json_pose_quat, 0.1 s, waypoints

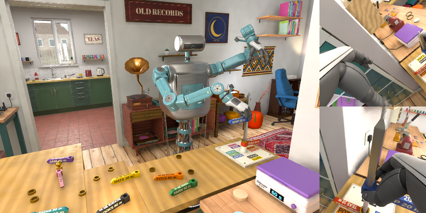R 607 23 216, 0 53 -85, 100 -1 0, 10, tips 15 29 124, 15 65 125, 6 44 62. L 468 229 495, 0 0 -100, -100 0 0, 96, tips 15 12 123, 21 -106 124, 4 -106 125. Base. Camera 1305 -796 559, -88 39 -26, 41 91 -3
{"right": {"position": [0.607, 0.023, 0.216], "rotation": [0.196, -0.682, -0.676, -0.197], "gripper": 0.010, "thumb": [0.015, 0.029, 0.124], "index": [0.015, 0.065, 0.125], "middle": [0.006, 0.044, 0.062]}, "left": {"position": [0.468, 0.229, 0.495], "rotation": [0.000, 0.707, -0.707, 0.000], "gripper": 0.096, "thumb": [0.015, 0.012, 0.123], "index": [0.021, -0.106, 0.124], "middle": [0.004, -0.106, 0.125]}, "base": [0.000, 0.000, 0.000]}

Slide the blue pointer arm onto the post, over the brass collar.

{"right": {"position": [0.607, 0.022, 0.111], "rotation": [0.207, -0.676, -0.676, -0.210], "gripper": 0.000, "thumb": [0.016, 0.042, 0.121], "index": [0.017, 0.053, 0.122], "middle": [0.006, 0.045, 0.062]}}
